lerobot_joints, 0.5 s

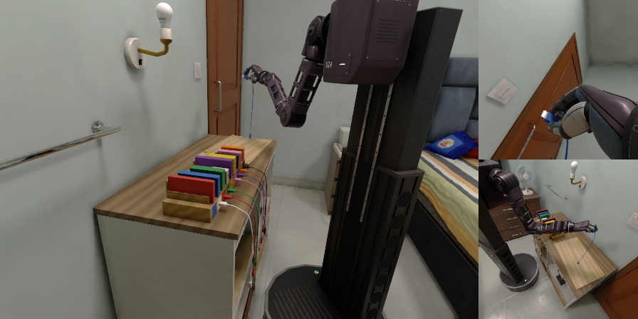R joints 7 11 86 113 32 -26 -23, 181 -671 1176, 35 -85 -40, -2 -44 90, 11, tips 12 27 105, 21 50 106, 5 51 105, -8 35 47, -18 35 43. Torso joints 821. Base. Camera 593 664 1214, -26 -90 -34, -96 27 3
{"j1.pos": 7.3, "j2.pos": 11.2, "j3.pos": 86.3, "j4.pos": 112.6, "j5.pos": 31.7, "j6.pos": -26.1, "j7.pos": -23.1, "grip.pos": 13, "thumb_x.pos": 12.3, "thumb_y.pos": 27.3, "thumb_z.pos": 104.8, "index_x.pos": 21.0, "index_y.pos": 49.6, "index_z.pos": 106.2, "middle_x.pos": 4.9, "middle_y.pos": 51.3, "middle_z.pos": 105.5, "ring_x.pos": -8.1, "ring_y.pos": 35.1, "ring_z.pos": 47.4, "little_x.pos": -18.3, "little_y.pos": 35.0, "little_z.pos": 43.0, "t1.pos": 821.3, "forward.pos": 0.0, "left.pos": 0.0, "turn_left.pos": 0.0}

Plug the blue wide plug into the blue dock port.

{"j1.pos": 11.3, "j2.pos": 11.7, "j3.pos": 105.9, "j4.pos": 124.5, "j5.pos": 24.1, "j6.pos": -46.6, "j7.pos": -11.3, "grip.pos": 0, "thumb_x.pos": 15.4, "thumb_y.pos": 50.2, "thumb_z.pos": 96.0, "index_x.pos": 17.9, "index_y.pos": 36.1, "index_z.pos": 101.2, "middle_x.pos": 4.5, "middle_y.pos": 41.5, "middle_z.pos": 101.3, "ring_x.pos": -8.2, "ring_y.pos": 34.6, "ring_z.pos": 47.9, "little_x.pos": -18.1, "little_y.pos": 35.0, "little_z.pos": 42.9, "t1.pos": 821.4, "forward.pos": 0.0, "left.pos": -0.1, "turn_left.pos": 0.0}
